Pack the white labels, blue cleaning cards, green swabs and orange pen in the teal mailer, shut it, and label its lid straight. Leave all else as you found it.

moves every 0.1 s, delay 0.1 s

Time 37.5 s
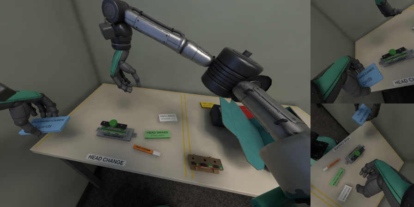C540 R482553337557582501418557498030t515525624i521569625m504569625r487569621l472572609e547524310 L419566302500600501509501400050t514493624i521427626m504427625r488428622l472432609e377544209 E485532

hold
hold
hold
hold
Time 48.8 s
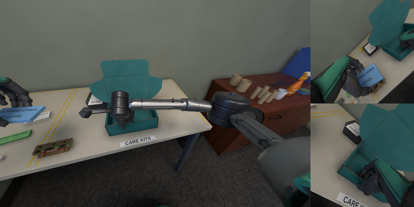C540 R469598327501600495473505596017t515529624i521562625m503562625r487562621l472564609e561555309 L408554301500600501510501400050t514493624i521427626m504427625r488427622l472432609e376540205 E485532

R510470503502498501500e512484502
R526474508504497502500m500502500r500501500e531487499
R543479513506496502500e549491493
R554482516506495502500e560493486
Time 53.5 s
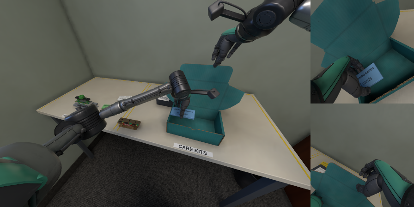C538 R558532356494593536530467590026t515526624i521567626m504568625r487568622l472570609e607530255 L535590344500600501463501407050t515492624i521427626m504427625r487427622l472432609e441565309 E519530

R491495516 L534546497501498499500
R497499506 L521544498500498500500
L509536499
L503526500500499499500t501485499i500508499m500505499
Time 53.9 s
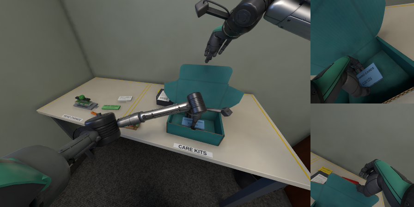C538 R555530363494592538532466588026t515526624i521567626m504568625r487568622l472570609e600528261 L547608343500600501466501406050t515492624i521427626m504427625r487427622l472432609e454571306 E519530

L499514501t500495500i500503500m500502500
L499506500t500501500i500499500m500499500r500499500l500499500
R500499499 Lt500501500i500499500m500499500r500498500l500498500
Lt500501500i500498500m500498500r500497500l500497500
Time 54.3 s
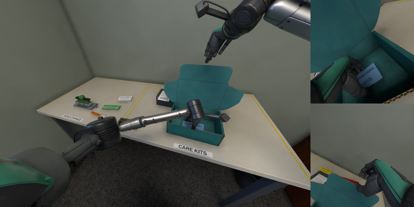C538 R555531363494592538532466588026t515526624i521567626m504568625r487568622l472570609e601528261 L548613343501600501466502406053t515494624i521426626m504426625r487427622l472432609e455574304 E519530

Lt500502500i500498500m500498500r500497500l500497500
Lt500505500i500493500m500493500r500493500l500493500
Lt500507500i500486499m500487500r500486500l500485500
Lt500503500i500488499r501487500l501483500
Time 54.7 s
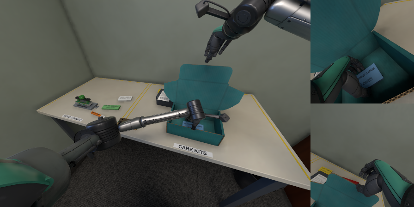C538 R555530363494592538532466588026t515526624i521567626m504568625r487568622l472570609e601528261 L548613343501600501466502406061t515498624i521421626m504421625r486421622l472426609e455574304 E519530

Lt500499500l501488500
Lt500495500i500498500m500497500
Ll500498499
Lt500497500
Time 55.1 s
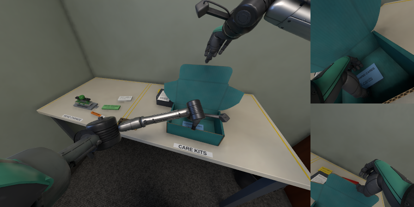C538 R555530363494592538532466588026t515526624i521567626m504568625r487568622l472570609e601528261 L548613343501600501466502406071t515497624i521411625m504412625r487411622l473411609e455574304 E519530

hold
hold
L498485500
L494469501
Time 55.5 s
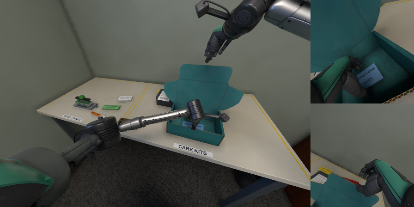C538 R555530363494592538532466588026t515526624i521567626m504568625r487568622l472570609e601528261 L548613343501600501466502406069t515496624i521411625m504411625r487410622l473413610e455574304 E519530

L484455504e488482510
L471453507500499501500e478481511
L457457512e466483508
L447467515500498500500t500502500i500497500m500497500r500497500l499494498
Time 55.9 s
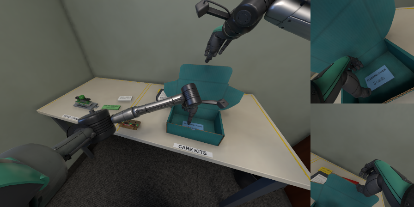C538 R555530363494592538532466588026t515526624i521567626m504568625r487568622l472570609e600528261 L539595345501600502467502406069t515496624i521411625m504411625r487410622l473413610e450568308 E519530

L440476519t500503500m500496500l499493498
L438483521499498500500i500497500m500497500
L439489524
L440493527500498501500e455489488
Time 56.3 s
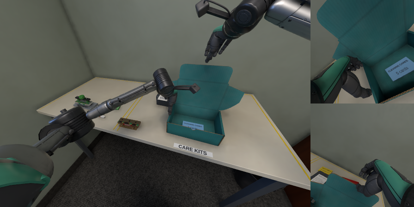C538 R555530363494592538532466588026t515526624i521567626m504568625r487568622l472570609e601528261 L513586354501600502469502405075t515498624i521408625m504408625r487408622l472406608e426564306 E519530

L442497531500497501500e459488487
L443499535500496500500
L445502538500496500500
L447504540500496500500
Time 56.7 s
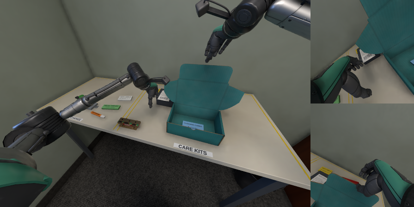C538 R555530363494592538532466588026t515526624i521567626m504568625r487568622l472570609e601528261 L489585368501600502474502404075t515498624i521408625m504408625r487408622l472406607e412560300 E519530

L450507542500496500500
L451508544500495500500
L452510545500495501500
L453510546500495501500e502495503
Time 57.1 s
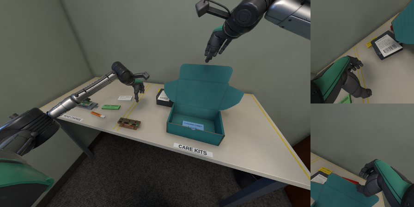C538 R555530363494592538532466588026t515526624i521567626m504568625r487568622l472570609e601528261 L469588385501600501480501402075t515498624i521408625m504408625r487408622l472406607e408558298 E519530

L454511546501495501500
L454511546501494500500
L455512546501494500500
L457512545501494500500
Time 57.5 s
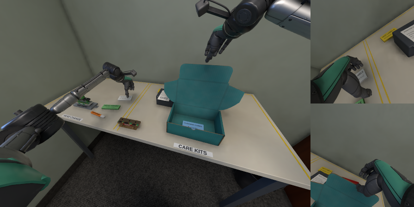C538 R555530363494592538532466588026t515526624i521567626m504568625r487568622l472570609e601528261 L449593404501600501487501401075t515498624i521408625m504408625r487408622l472406607e413557302 E519530

L464510538501495501500
L474507529501496501500
L487503516
L496500506
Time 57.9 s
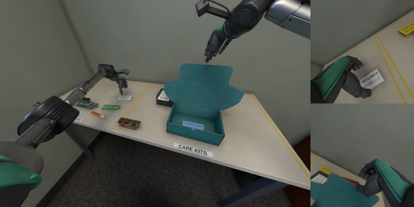C538 R555530362494592538532466588026t515526624i521567626m504568625r487568622l472570609e601528261 L438597415501600501492501400075t515498624i521408625m504408625r487408622l472406607e422554307 E519530

hold
hold
hold
hold
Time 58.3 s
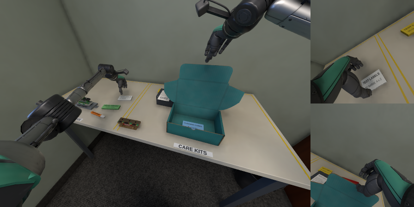C538 R555530363494592538532466588026t515526624i521567626m504568625r487568622l472570609e601528261 L437597416500600502493501400075t515498624i521408625m504408625r487408622l472406607e423554308 E519530

L499510499
L498519499500499500500
L498525499
L499524500
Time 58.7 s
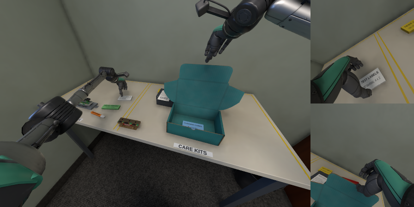C538 R555530363494592538532466588026t515526624i521567626m504568625r487568622l472570609e601528261 L437603416500600501494501400075t515498624i521408625m504408625r487408622l472406607e424556307 E519530

L500521500501500500500
L500519499t500497500i500503500m500503500r500502500l500501501
L500517499t500494500i500505500m500505500r500504500l500503501
L500516500r500504500l500504501
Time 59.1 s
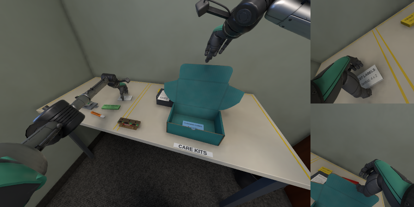C538 R555530363494592538532466588026t515526624i521567626m504568625r487568622l472570609e601528261 L437611416500600502493502400071t515496624i521410625m504410625r487409622l472408608e425559307 E519530

L500512500t500495500i500505500m500505500r500504500l500506501
L500509500t500495500i500505500m500505500r500505500l500503500
Lt500495500i500505500m500505500l499501499
L500504500i500505500m500505500r500505500l499498499
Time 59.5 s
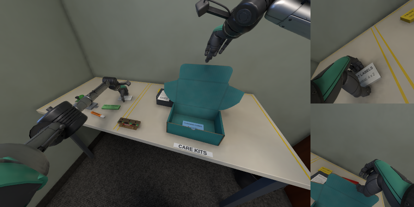C538 R555530363494592538532466588026t515526624i521567626m504568625r487568622l472570609e600528261 L437614416500600502493502400062t515493624i521416625m504416625r487414622l474417611e426560307 E519530

Lt501495500i500505500m500505500r500505500l499497498
Lt500495500i500505500m500505500r500505500l499497498
Lt500494500i500505500m500505500r500505500l499494498
Li500505500m500505500r500505500l499492498
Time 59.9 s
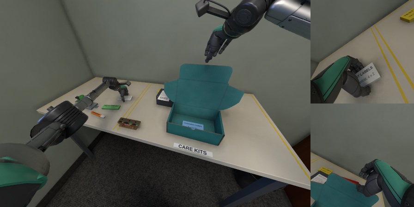C538 R555530363494592538532466588026t515526624i521567626m504568625r487568622l472570609e600528262 L437614416500600502494502400055t515492624i521421625m504421625r488420622l473418611e426560308 E519530

Li500505500m500505500r500505500
Li500505500m500505500r500505500
Lt501495500i500501500m500501500r500506500
Lt501489500i500503499m500501499
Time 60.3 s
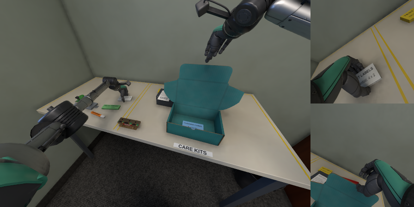C538 R555530363494592538532466588026t515526624i521567626m504568625r487568622l472570609e600528262 L437614416500600502494502400051t514492624i521426626m504426626r488426622l472410609e426560308 E519530

Lt501483499i500505499m500502499r500502499
Lt501482499i500506499r500502499
L501502500i500506499m500503499
L505493496500501500500t501482498i500507499r500502500
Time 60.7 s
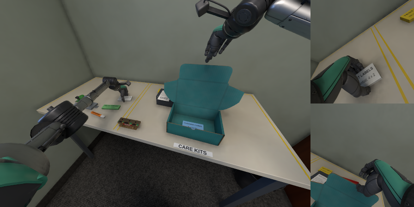C538 R555530363494592538532466588026t515526624i521567626m504568625r487568622l472570609e600528262 L437614416500600502493502400050t515491624i521426625m504426625r487426622l472410609e426560308 E519530

L512482489501503500500m500504499
L526475477501504500500e468501485
L538476463500504500500
L546480456499504500500
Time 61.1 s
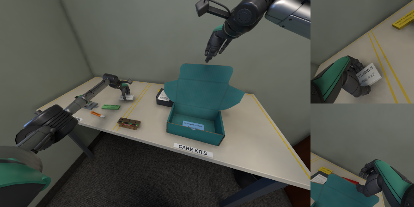C538 R555530363494592538532466588026t515526624i521567626m504568625r487568622l472570609e601528261 L444608409500600502490502401049t515490624i521425625m504425625r487426622l472410609e419561304 E519530

L548482455499504499500
L548482456499503499500t499484498
L548482455499503500500
L548482455499504500500e496498498
